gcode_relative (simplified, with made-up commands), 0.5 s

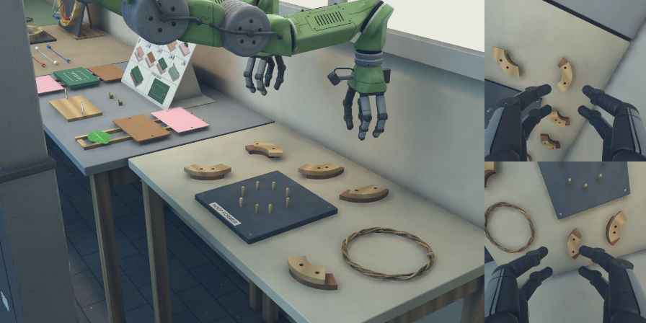R 595 -308 201, -1 0 -100, 38 93 -1, 47, tips 18 -34 146, 18 29 146, -18 29 146, -18 -29 146. L 610 71 202, 0 0 -100, 96 27 0, 47, tips 18 33 146, 18 -29 146, -18 -29 146, -18 29 146. Base. Camera -390 -1194 721, 53 73 -42, 81 -59 -2

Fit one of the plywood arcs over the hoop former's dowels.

T1 G91 G1 X29.5 Y12.0 Z-0.9 A-0.2 B0.3 C-1.3 S54.8
T2 G91 G1 X0.0 Y0.0 Z0.0 A0.0 B0.0 C0.0 S55.4
